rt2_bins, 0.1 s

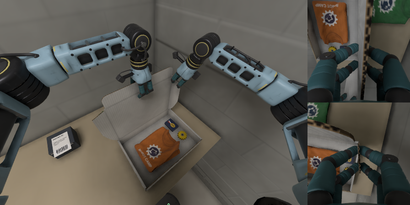R 585 -143 296, 27 26 -93, 72 -70 1, 0, tips 19 -6 130, 19 6 130, -19 8 131, -19 -5 131. L 508 26 314, 0 0 -100, 83 56 1, 0, tips 18 8 130, 19 -6 130, -19 -7 130, -19 8 131. Base. Head -3 49. Camera 134 -5 677, 66 -3 -75, -5 -100 0

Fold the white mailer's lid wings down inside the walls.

0 128 128 128 128 128 128 255 128 128 128 128 128 128 128 128 128 128 128 128 128 128 128 128 128 128 241 128 130 128 128 126 128 128 126 128 128 130 128 128 128 128 128 128
